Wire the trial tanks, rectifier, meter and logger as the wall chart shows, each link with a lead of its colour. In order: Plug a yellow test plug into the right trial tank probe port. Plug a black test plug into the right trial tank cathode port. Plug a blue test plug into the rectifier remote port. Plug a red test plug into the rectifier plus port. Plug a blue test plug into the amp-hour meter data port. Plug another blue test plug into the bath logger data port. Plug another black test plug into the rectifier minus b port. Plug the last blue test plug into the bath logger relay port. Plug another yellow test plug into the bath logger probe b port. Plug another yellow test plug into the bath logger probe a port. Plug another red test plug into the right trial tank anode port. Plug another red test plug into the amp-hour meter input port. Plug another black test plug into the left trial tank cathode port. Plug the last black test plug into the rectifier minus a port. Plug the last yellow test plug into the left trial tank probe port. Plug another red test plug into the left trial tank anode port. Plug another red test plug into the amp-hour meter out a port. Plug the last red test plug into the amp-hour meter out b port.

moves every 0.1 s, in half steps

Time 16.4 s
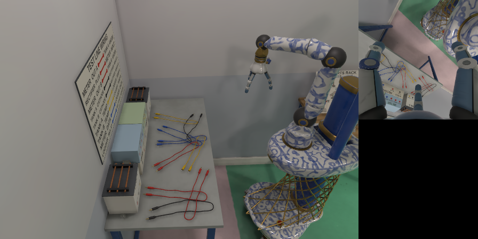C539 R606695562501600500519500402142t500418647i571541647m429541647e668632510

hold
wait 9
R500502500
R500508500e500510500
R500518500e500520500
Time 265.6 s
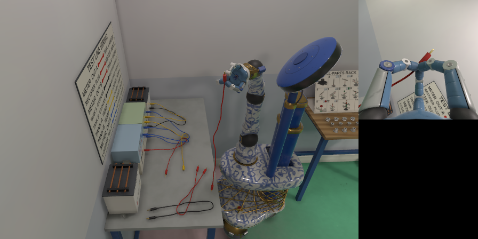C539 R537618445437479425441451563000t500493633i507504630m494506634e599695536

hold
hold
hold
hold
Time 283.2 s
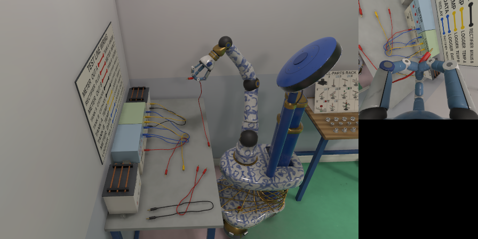C539 R518684567431568475438463569000t500493633i507503631m494506634e607707586

R477562560496502508500e525548565
R473572572495502510500t500509493i492496494m512490489e531554566
R471572566496504508500t500510493i490495493m513489488e526550557
R464572566499510504500t500511491i489494491m515489486e520542544
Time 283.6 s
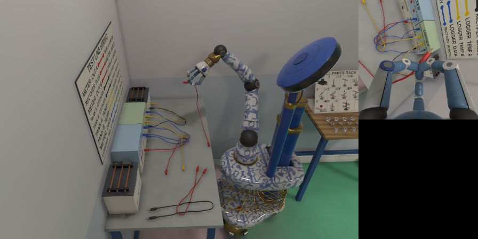C539 R511700582427564475442462572000t500493633i507503631m494506634e612718600

R459572563499514503500t500512491m515488486
R458572560501516502500i488494491
R456572560502518499500
R453574557501520497500e497514511
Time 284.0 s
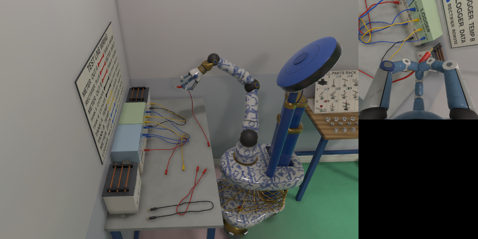C539 R501716596424564485452461578000t500493633i507503631m495506634e614723605

R449574552501520496500e488510510
R448574548502520493500e478502505
R447576544501520491500
R446580540501518489500
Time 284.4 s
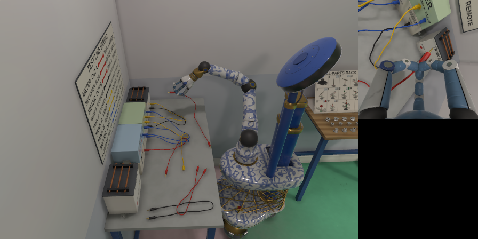C539 R489733606427568495461464585000t500493633i507503631m495506634e609725607

R446582536502518487500
R450586528502516487500e456498501
R456588520500514487500e456506506
R457592518500512485500
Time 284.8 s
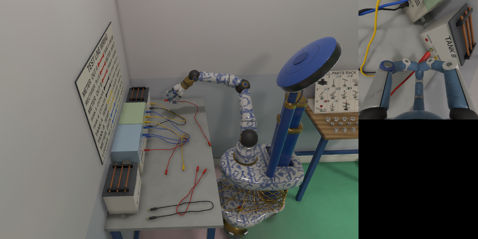C539 R479753612435576503466468588000t500493633i507503631m495506634e600725607

R456592514500512485500
R449588512500510487500
R444582509501508489500
R444566508500506494500
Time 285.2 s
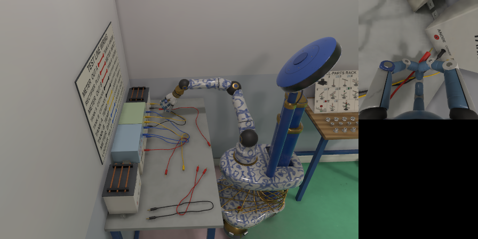C539 R467772614443582506469471591000t500493634i507503631m495506634e586728607

R446548502e443528506
R458532501502502499500
R473518500
R487506500
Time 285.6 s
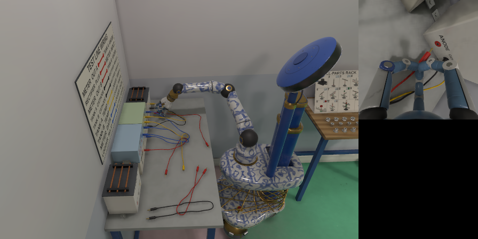C539 R460779614443582507470471591000t500493634i507503631m495506634e576732608

Rt500509493i492496494m512490489
hold
hold
hold
R494496500500504500500
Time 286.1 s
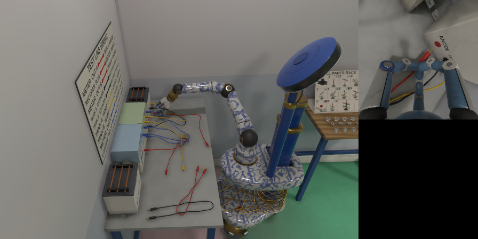C539 R459779615443582508470471591000t500493634i507503631m495506634e576732608

R485494499499508498500
R482494497499508498500
R487496498500506500500
R490500503
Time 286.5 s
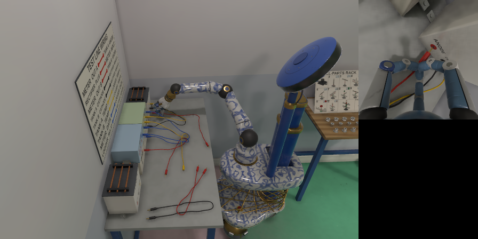C539 R456778614444583510474471592000t500493634i507503631m495506634e572732606

R493506504500502500500
R494508506
R495506504
R494502502
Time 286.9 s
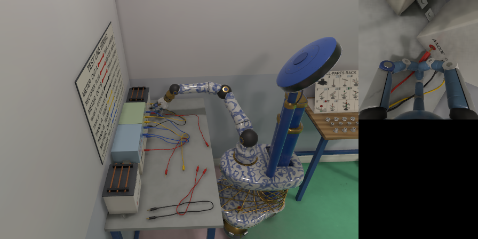C539 R455779615445583511475472593000t500493634i507503631m495506634e570733606

R496498499
R497498499
hold
R500498500
hold
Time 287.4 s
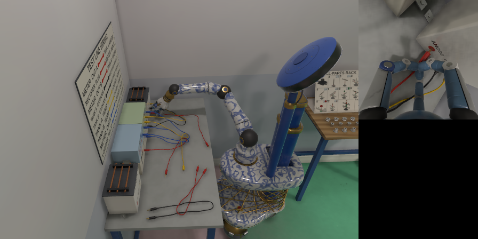C539 R454779615445583511475471593000t500493634i507503631m495506634e570733605

hold
R496500499501500504500
R492500501501500508500
R489498499501500508500
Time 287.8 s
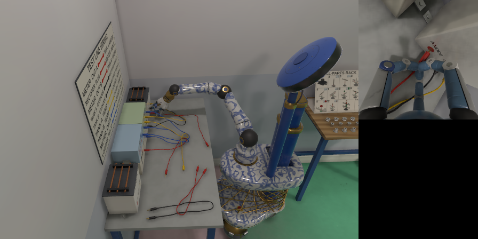C539 R453779615442581511476470593000t500493633i507503631m495506634e570733606

R487500498501498508500t500510492i491495493m513490488
R487500498502498508500t500511492i489495492m514489487
R487500500502500506500t500512490i488494490m516488485
R485500499
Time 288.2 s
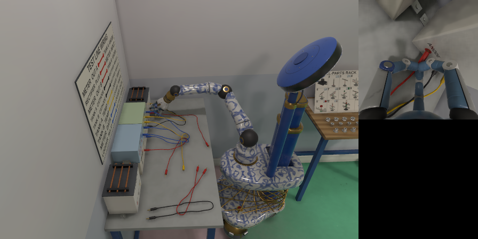C539 R452779616439578512477468592000t500493633i507503631m494506634e571733606

R480500498t500512491
R479500498t500513491
R476502497
R476502497
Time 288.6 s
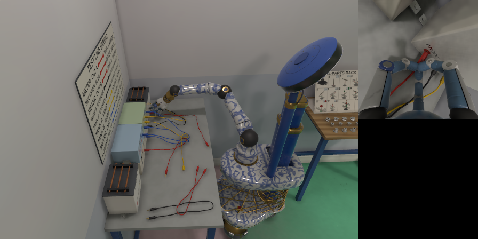C539 R451778616439578512478468592000t500492633i507503631m493505634e570734606

hold
hold
hold
R491500499t500511492i490496492m515490487
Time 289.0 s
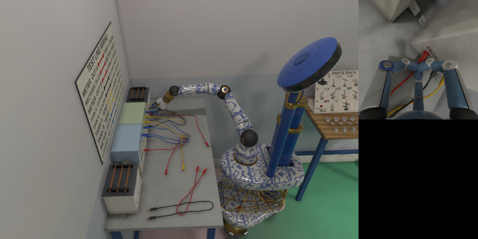C539 R450779615439578512477468592000t500492633i507503631m493505634e569734606

R495500497t500503496i498500497m506495493
R497502499t500493499i506504501m495501498
R499500498t500498500i502502502m498500499
R514490498t500493501i506505503m492503500
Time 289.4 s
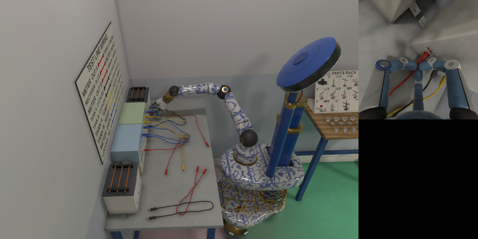C539 R450779615438578512477468592006t500488633i510505632m491506632e570733606

R533476498t500492500i507505501m489505500
R553458496t500493500m491504500
R568444491499500498500m496502500
R570436476498500494500
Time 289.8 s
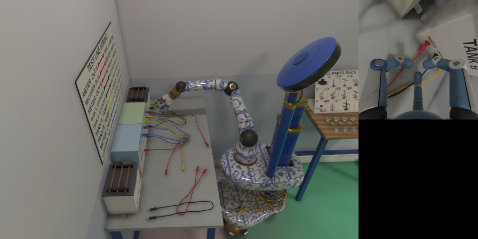C539 R463768614438578512478468592023t500481633i516510632m482510632e581727605

R562432457497500490500e544464480
R554432445496498489500
R551432442496498489500
R549432438498500486500
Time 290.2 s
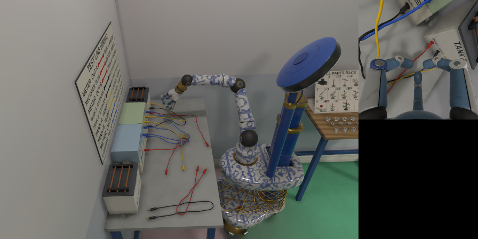C539 R476753602444582511475471593023t500481633i516510632m482510632e590718599

R549432438498500486500
R549432438498500486500
R549432438496500487500e508472466
R549432436496498487500e504476467
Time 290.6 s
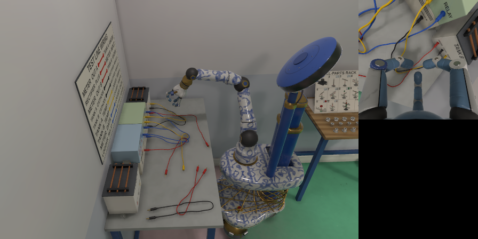C539 R485740590451587510473475593023t500481633i516510632m482510632e593710591

R548434439496500487500e503476463
R544440446498500488500e499480465
R536450455499500490500
R526466469498500492500
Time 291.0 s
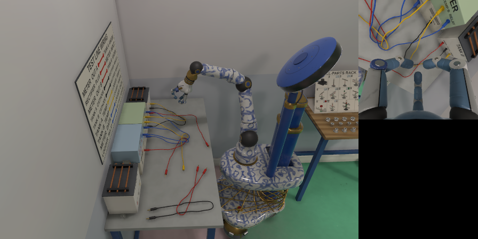C539 R495727579458590509472478593023t500481633i516510632m482510632e594706583

R516478478
R508490491
hold
hold
hold
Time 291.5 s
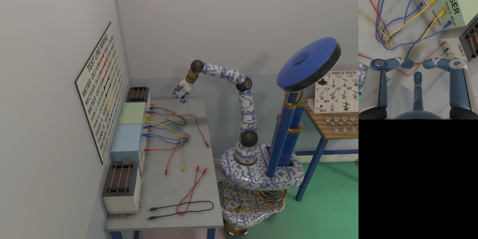C539 R497725576459591508471479593023t500481633i516510632m482510632e594705581

R502498499
R506492500
R511484503501500502500
R518478503501500504500e524492488
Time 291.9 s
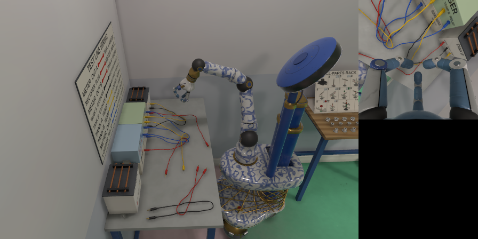C539 R499723576459591508471479593023t500481633i516510632m482510632e595705581

R522472503500500506500e532488481
R528468502501502508500e535488478
R529466499502502508500e538488473
R530464495504500507500e535486466
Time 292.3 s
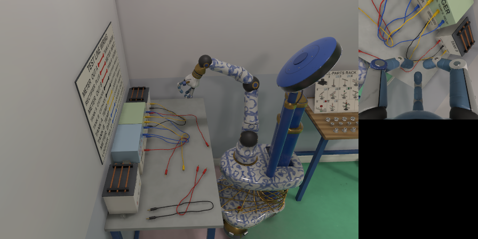C539 R504716576453588509473476593023t500481633i516510632m482510632e603702576

R529464491506500506500e535486459
R527468487506500504500e532486454
R522474483506500504500e525484448
R515480481505500503500e520486443
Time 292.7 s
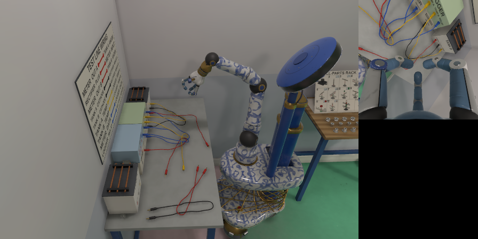C539 R511708573449585514475470592023t500481633i516510632m482510632e610699567

R508488480506500500500e509486443
R498496482506500498500e501488445
R490504482505498496500e492490448
R485512486503498495500e485492452
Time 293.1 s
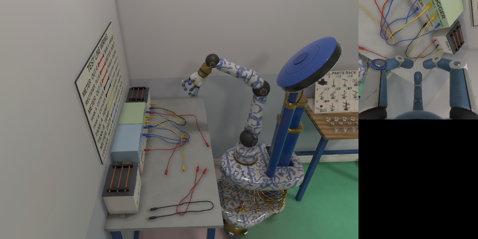C539 R511707569450585517474467591023t500481633i516510632m482510632e611696554

R479520492500500494500e478494457
R475526500500500494500e472496465
R473530507498500494500e471498474
R474532510496500493500e469498481
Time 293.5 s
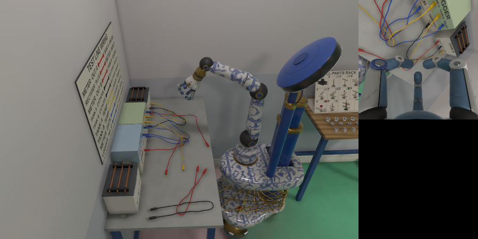C539 R505713569454587516472468591023t500481633i516510632m482510632e605695546

R473534515494500494500e467500489
R474532519492500496500e471500495
R479530519492500496500e474500498
R483528520492502496500
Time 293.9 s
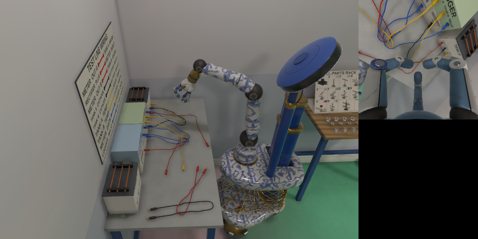C539 R500721573458590511471475592023t500481633i516510632m482510632e598695545

R487522519493502498500
R490516516496500499500
R493512511
R496508508498500501500
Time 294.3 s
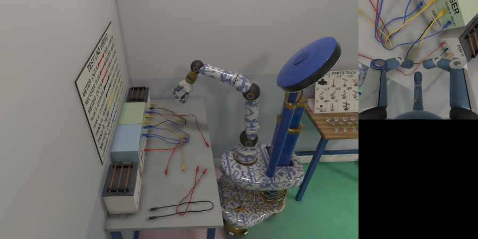C539 R497724576459591508471478593023t500481633i516510632m482510632e595695546

hold
hold
hold
B501503500
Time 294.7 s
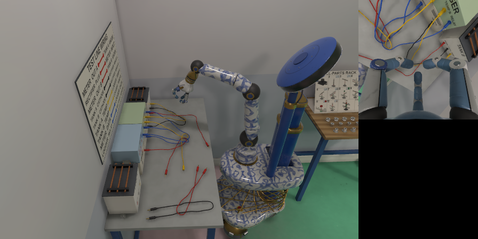C539 R497725576459591508471479593023t500481633i516510632m482510632e595695546

B503513500
B506526500
B507535500
B507535500
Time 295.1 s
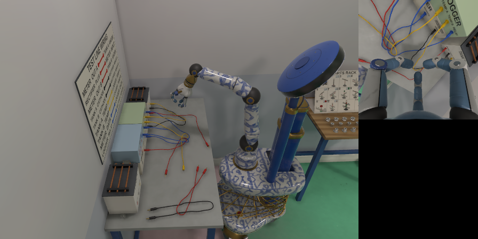C539 R495725563459591508471479593023t500481633i516510632m482510632e593695535

B506526500
B503512500
hold
hold
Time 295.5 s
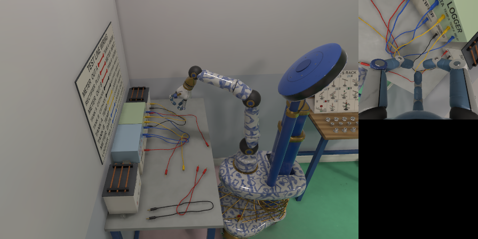C539 R494725559459591508471479593023t500481633i516510632m482510632e592695529

R496508487500490500500
R491520473501480502500
R486532456501466502500
R482542438499454503500
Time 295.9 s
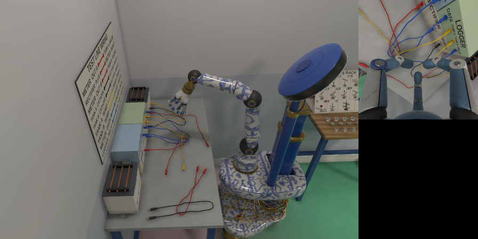C539 R491730551457590500453478586023t500481633i516510632m482510632e593695528

R481548433499450504500
R482548430499448504500
R481548428499446504500
R480548431497446503500
